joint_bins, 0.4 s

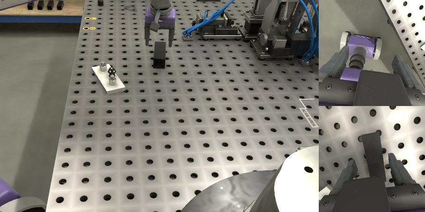R joints 27 58 -5 37 1 70 -70, 591 -459 71, 20 16 -97, 62 -79 -1, 68. L joints -43 38 -7 81 -12 74 42, 422 -82 244, 0 0 -100, 0 -100 0, 94. Torso joints 214. Camera -263 -1125 616, 63 48 -61, 63 -77 5

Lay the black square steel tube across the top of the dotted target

127 139 127 106 127 140 130 185 128 128 128 128 128 128 128 255 128
